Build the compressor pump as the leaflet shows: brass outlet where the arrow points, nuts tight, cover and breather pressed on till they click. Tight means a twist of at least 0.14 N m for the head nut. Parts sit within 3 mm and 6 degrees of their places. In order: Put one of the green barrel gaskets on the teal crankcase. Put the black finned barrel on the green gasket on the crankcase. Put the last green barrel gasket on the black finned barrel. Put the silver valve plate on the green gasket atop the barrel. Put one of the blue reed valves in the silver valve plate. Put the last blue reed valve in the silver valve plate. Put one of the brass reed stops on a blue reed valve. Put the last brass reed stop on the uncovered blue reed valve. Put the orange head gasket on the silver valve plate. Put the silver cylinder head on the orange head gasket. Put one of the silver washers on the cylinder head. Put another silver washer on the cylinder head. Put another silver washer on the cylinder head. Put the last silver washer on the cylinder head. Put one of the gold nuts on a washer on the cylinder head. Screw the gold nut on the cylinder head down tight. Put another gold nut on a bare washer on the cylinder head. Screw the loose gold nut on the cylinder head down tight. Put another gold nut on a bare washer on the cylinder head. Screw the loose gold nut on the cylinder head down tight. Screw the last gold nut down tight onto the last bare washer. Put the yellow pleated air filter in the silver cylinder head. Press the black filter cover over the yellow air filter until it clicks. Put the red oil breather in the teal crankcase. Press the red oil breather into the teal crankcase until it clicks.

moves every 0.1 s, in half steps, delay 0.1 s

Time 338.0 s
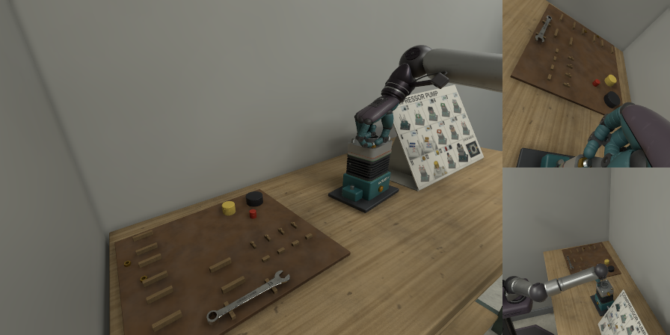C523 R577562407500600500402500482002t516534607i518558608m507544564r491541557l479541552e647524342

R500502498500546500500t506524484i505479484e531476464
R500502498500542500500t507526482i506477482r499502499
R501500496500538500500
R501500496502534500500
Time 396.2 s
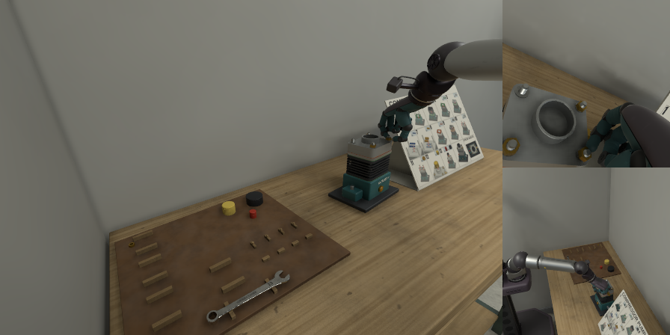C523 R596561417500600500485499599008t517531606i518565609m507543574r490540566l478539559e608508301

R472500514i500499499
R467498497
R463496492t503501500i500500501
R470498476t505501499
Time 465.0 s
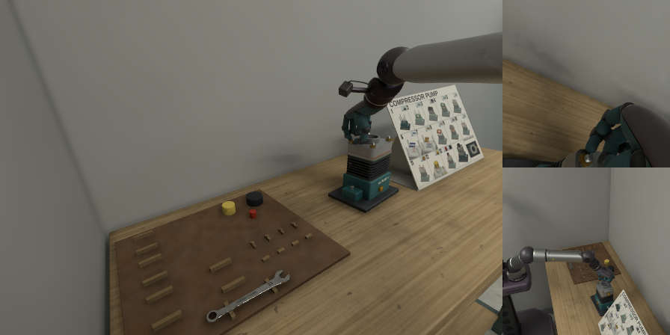C523 R571561420501600500484500599007t517531606i518564608m506543574r490540566l478539559e598505306

R471498506
R465496498
R466498485
R473498463t505501499
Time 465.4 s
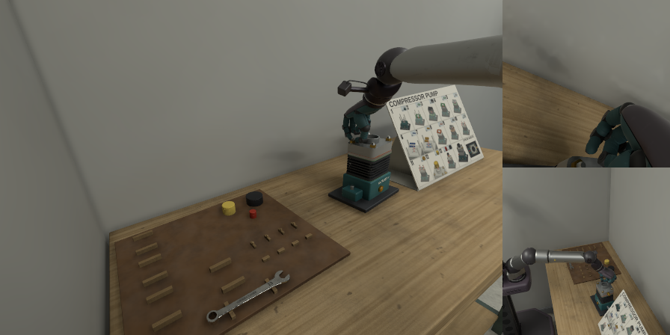C523 R570562422500600500485500599008t511530607i518563607m506543574r490540566l478539559e596507309

R486498456t508501499
R510498471
R531498491t501500500
R536500498t499500500
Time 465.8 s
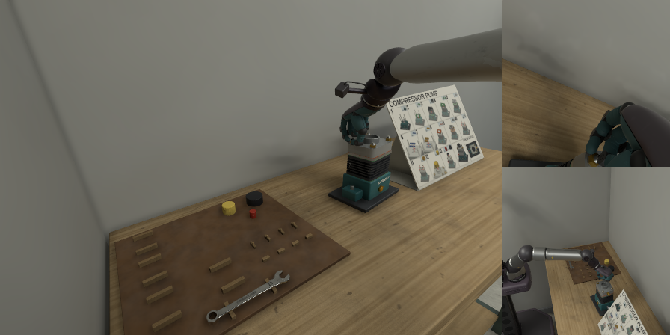C523 R567562417500600500484500599007t519531606i518564608m506543574r490540566l478539559e597503305

R535500511
R527500531
R516500537i499495499
R485500524
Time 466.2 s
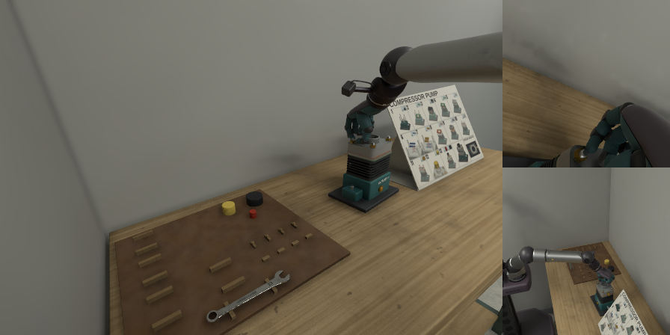C523 R572562420500600500485500599007t518531606i518564608m506543574r490540566l478539559e598505306

R470500505i500499500
R464496496i500501500e491500504
R470496492i500501500e496498501
R487498487e506496490
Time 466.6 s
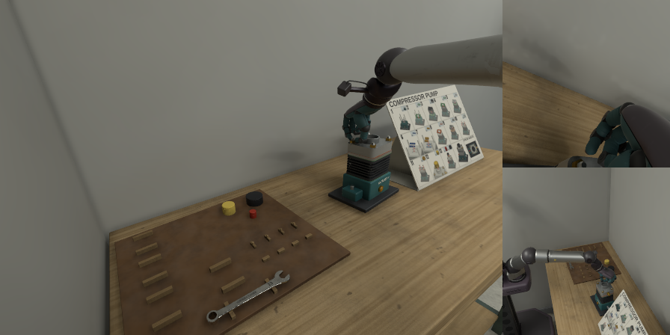C523 R570562422501600500485500599008t512530607i518563608m506543574r490540566l478539559e597507309

R498498482t508502499
R501498485t509502499
hold
Rt499500500
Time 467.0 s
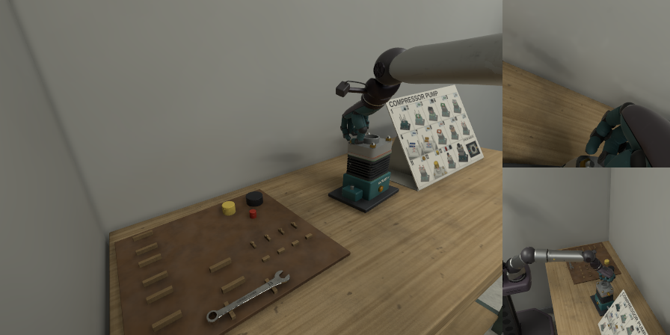C523 R569562420500600500484500599007t520532606i518563608m506543574r490540566l478539559e597506307

hold
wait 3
R502498498
hold
hold
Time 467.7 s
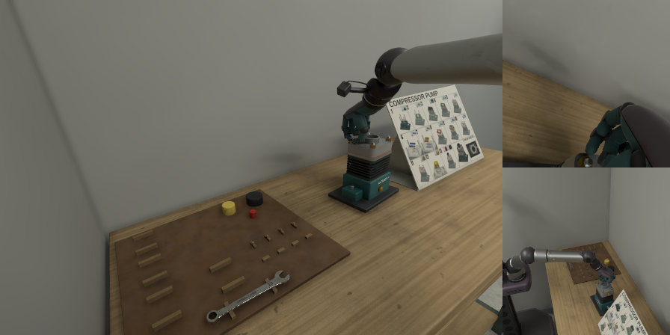C523 R569562420500600500485500599007t518531606i518563608m506543574r490540566l478539559e597506307

R502498498500476500500
R500498498500452500500
R500498500500432502500
R500498500500428502500
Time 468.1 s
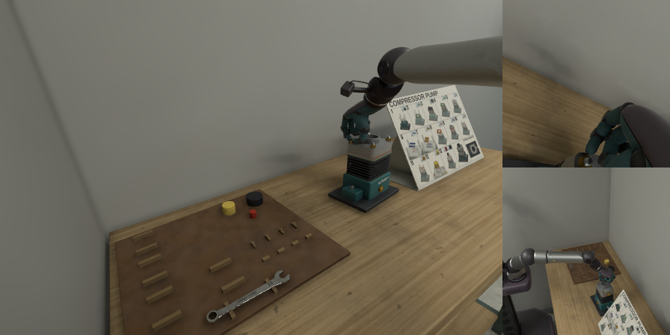C523 R569562420500600500474500597007t518531606i518563608m506543574r490540566l478539559e600508308

R500498498500426502500
R498498498500430500500
R498498498500450500500
hold
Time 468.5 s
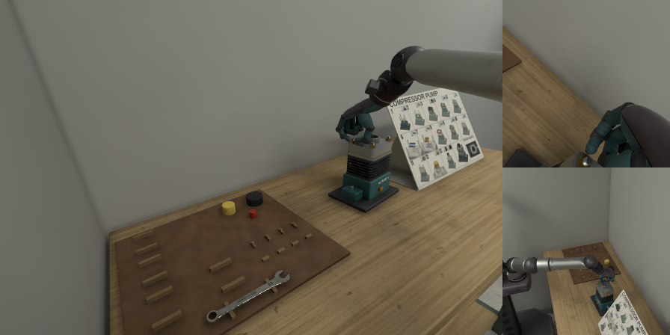C523 R569562420500600500433500574007t518531606i518563608m506543574r490540566l478539559e603522316

R499498496t499500500l501500501
hold
Rt498500500
hold
Rt499505500i501495500
Ri500495500
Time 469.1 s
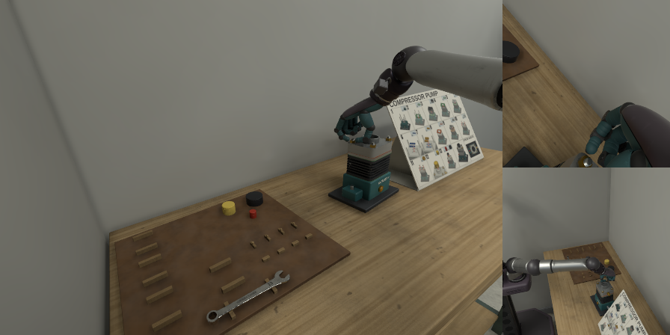C523 R569562420500600500428500570007t518531606i518563608m506543574r490540567l479539560e603522317

Ri500495500
Rt499498500
Rt500507495i502491495m500500498r500500498l500500499
Rt501517489i504483488m500500497r500500497l500500497
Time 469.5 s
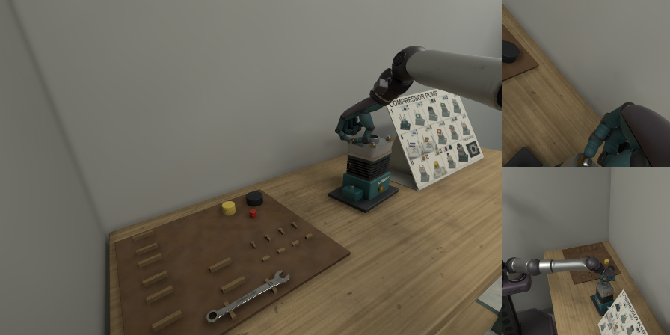C523 R569562420500600500428500570003t519533607i518559608m506543574r490540566l479539560e603522317

Rt502524484i505478483m500500497r500500497
Rt502522486i505479484m500500497r500500497l501500497
R500498498500508500500t501519489i504481487m500500497r500500497
R500500498500522500500t500515492i503484490m500500497r500500497l501501498
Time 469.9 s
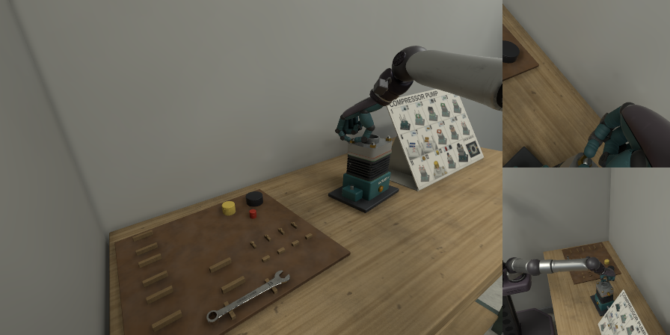C523 R569562420500600500428500570001t519535606i518559608m507543570r490540563l479539556e603522317

R500500500502536500500t500514493i503485491m500500497r500500497l500500498
R500500498502544500500t501516490i503483488m500500497l500500498e508464472
R500500498500548500500t501514492i503485490m500500497r500501497l500500498
R500500500500548500500t501517490i503483488m500500497l500501498
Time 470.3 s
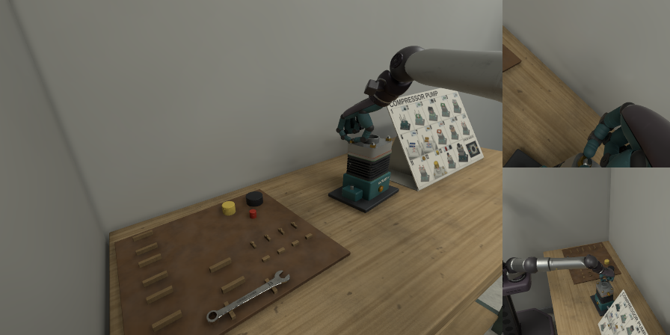C523 R569562420500600500443500582002t518534606i519559608m507543566r490540559l479539554e604518313

R502500500500550500500t503520489i505481487r500501498l500501498
R502500498500548500500t504522487i505479485m500501498r500501498
R502500498500548500500t504524484i505477482l500501499
R502500498500548500500t505526483m500501499r499501499
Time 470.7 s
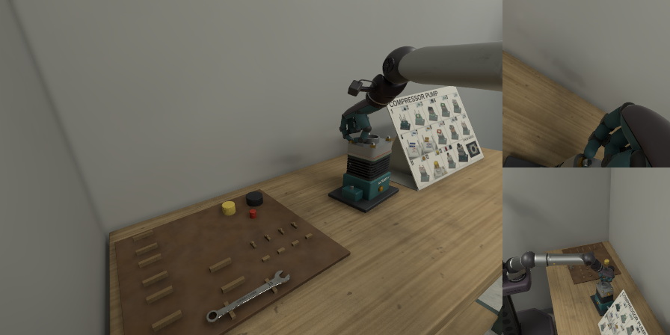C523 R569561420500600500469500595002t516534607i518558608m507544563r490541557l479541551e601511309

R502500498502548500500i506477482r499501499
R502500498502548500500r500501499l500501500
R502502498500548500500
R499502496500548500500e454476498
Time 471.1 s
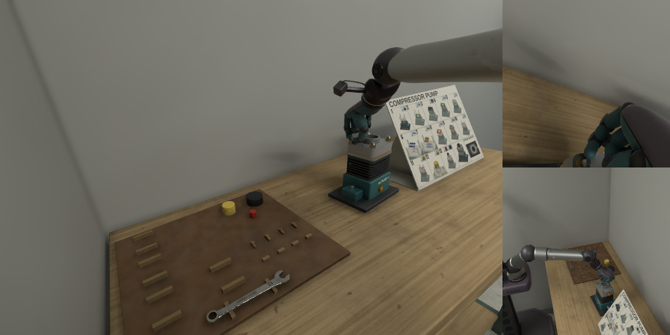C523 R570561420500600501500499600002t515534607i518557608m507545563r490543556l478542551e593502306

R499502496500548500500
R499502496500548498500
R499502496500548498500t508526481
R499502496500548498500
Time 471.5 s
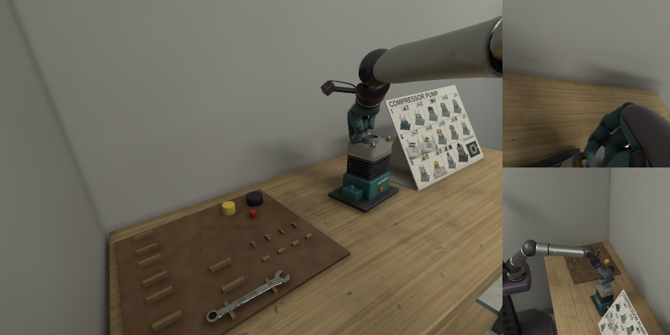C523 R570561420500600501524500597002t514534607i518557608m507545563r490543556l478542551e587500306

R499502496500548500500
R499502496500548500500
R499502496500546500500
R499502496500540500500
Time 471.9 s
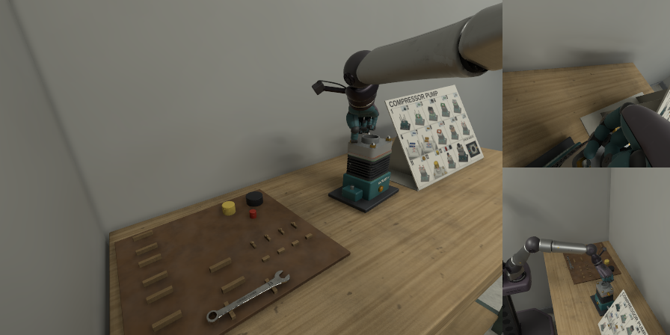C523 R570561420500600501550499587001t514534607i518557608m507545563r490543556l478542551e579499308

R499502496500534500500
R499502496498532500500
R499502496498530500500e482516520
R500502498498530500500
